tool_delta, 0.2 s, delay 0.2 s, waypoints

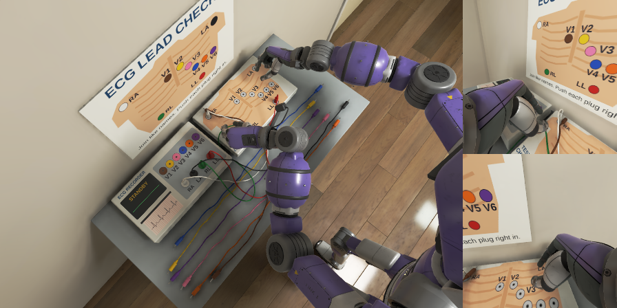R 91 948 571, -51 82 -26, -45 0 89, 11, tips 15 29 124, 15 66 126, 7 43 74, -10 40 66. L -9 910 365, -30 76 58, 94 12 33, 7, tips 15 -31 124, 15 -63 125, 6 -44 74, -10 -40 66. Base. Camera 1054, -1 96 29, 100 1 0

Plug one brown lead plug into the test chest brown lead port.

R498501498500500500501t500500500i500500500m500500500r500500499 L509534535509500492499t500500501i501500500m500501499r500500500 B500500500
